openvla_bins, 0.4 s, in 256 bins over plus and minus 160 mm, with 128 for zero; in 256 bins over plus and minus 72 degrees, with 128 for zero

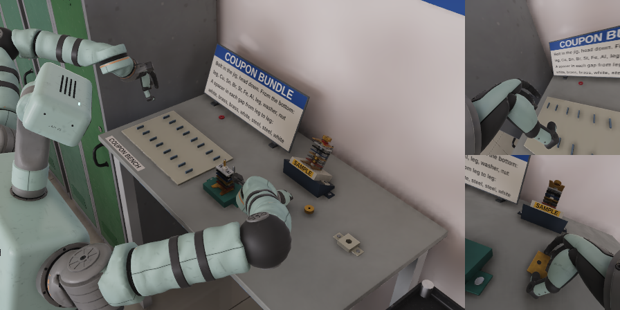R 99 140 1360, -20 49 85, 88 -29 37, 26, tips 14 13 91, 14 67 91, 5 36 56. L -218 -174 1509, 38 74 55, -4 61 -79, 35, tips 12 -7 94, 13 -72 95, 6 -37 62. Base. Camera 937, 0 -79 -61

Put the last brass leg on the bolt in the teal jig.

119 107 115 128 141 138 35 128 128 128 128 128 128 128 129 127 128 128 128 128 128 128 113 128 128 128 128 128 128 128 128 128 128 128 128
